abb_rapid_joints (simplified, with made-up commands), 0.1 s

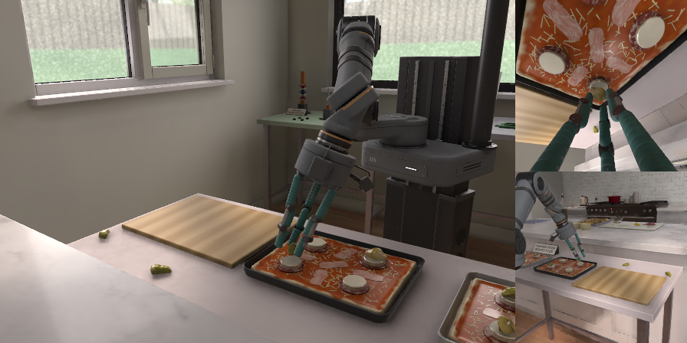R joints 18 -58 42 84 -43 55 36, 640 186 67, 36 -15 -92, -10 97 -20, 30. Torso joints 759. Base. Camera 1102 749 421, -55 -79 -28, -82 57 -2
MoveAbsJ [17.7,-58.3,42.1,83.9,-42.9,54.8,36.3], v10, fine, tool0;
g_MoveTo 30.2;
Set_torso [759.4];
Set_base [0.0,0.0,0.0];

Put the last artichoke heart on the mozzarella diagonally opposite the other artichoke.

MoveAbsJ [18.2,-58.3,43.5,83.9,-42.7,52.7,36.4], v80, fine, tool0;
g_MoveTo 24.4;
